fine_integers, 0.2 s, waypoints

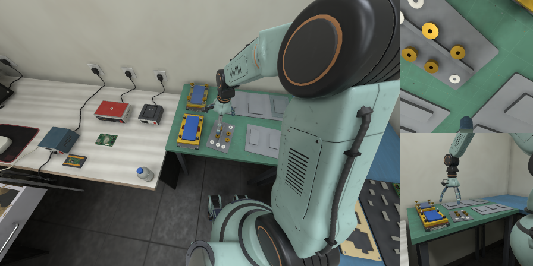R 448 105 924, 0 0 -100, 99 -16 0, 142, tips 0 -84 146, 72 42 146, -72 42 146. Base. Camera 39 210 1503, 49 0 -87, -1 -100 0
44791,10475,92402,23880,20394,67,14210,0,-8380,14598,7204,4152,14585,-7205,4159,14582,0,0,0

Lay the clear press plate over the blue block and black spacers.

46465,5057,92402,23834,20346,20,14210,0,-8416,14549,7191,4156,14593,-7191,4163,14590,1,-1,0
